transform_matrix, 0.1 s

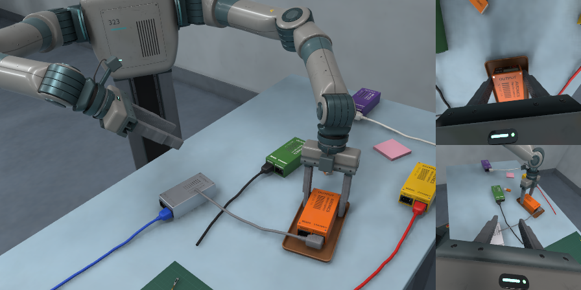R 714 37 253, -7 75 -66, 100 9 -1, 60. L 813 375 22, 12 -10 -99, 65 76 0, 77. Base. Camera 1503 -4 748, -81 15 -56, 23 97 -8
right matrix: -0.054 0.996 -0.069 0.714 0.659 0.087 0.747 0.037 0.750 -0.005 -0.661 0.253; gripper: 0.060
left matrix: -0.754 0.647 0.115 0.813 0.639 0.763 -0.102 0.375 -0.154 -0.003 -0.988 0.022; gripper: 0.077
base: 0.000 0.000 0.000

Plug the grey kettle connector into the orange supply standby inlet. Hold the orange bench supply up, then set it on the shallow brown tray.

left matrix: -0.753 0.647 0.121 0.814 0.640 0.763 -0.098 0.375 -0.156 0.004 -0.988 0.046
